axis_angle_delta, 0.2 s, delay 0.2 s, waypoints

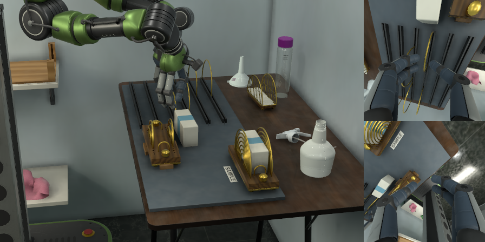R 405 -374 263, 0 0 -100, -64 -77 0, 28, tips 0 -23 145, 12 22 146, -12 22 146. L 467 41 131, 18 1 -98, -98 -5 -18, 20, tips 0 19 145, 12 -18 146, -12 -17 146. Base. Camera 180 -1815 888, 15 89 -43, 99 -17 1

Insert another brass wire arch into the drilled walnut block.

right position: 0.0 -0.1 0.0; rotation: -0.22 0.04 0.98 0.4; thumb: 0.0 -0.1 0.0; index: 0.0 0.0 0.0; middle: 0.0 0.1 0.0
left position: 0.2 0.4 -2.9; rotation: 0.07 0.27 -0.96 2.3; gripper: 1.9; thumb: 0.0 0.0 0.0; index: 0.0 0.0 0.0; middle: 0.0 0.0 0.0
base: 0.1 0.0 0.0
